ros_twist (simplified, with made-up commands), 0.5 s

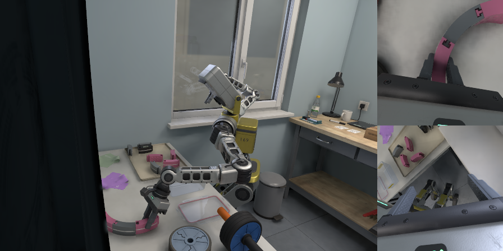R 240 -266 329, 38 40 -83, 37 -89 -26, 110. L 230 680 38, 28 34 -90, 76 -64 -1, 26. Base. Camera -124 1368 705, 27 -91 -32, -95 -31 6

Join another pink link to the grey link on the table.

right_twist: {linear: {x: 0.000, y: 0.000, z: 0.000}, angular: {x: 0.00, y: 0.00, z: 0.00}}
right_gripper: {position: 0.110}
left_twist: {linear: {x: 0.001, y: 0.000, z: -0.012}, angular: {x: 0.00, y: 0.00, z: 0.00}}
left_gripper: {position: 0.042}
cmd_vel: {linear: {x: 0.000, y: 0.000}, angular: {z: 0.000}}
